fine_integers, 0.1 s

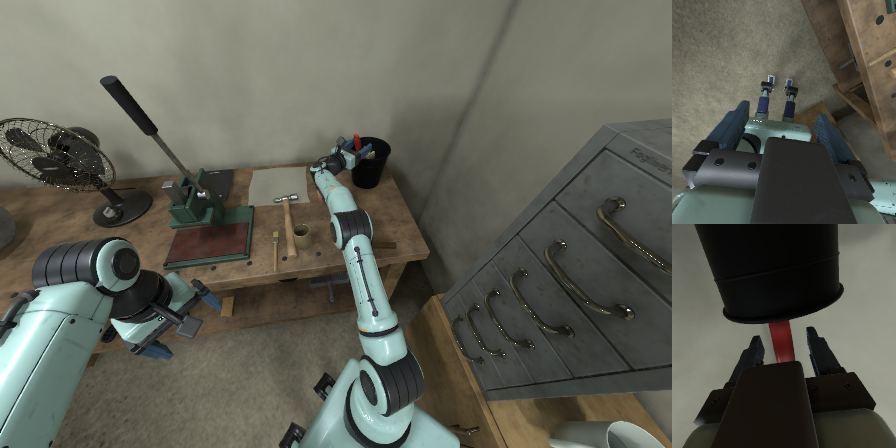R 386 -760 215, -11 -99 6, 99 -11 0, 62. L 297 -1 233, 0 0 -100, 0 -100 0, 94. Camera 1 -63 684, 38 -52 -77, -81 -59 0
38554,-75961,21481,12452,11176,-13200,6205,29728,-109,23296,-31413,-6,1,9400

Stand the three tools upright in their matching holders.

38989,-71834,22708,12444,11152,-13220,6205,29726,-96,23304,-31417,-6,-2,9400
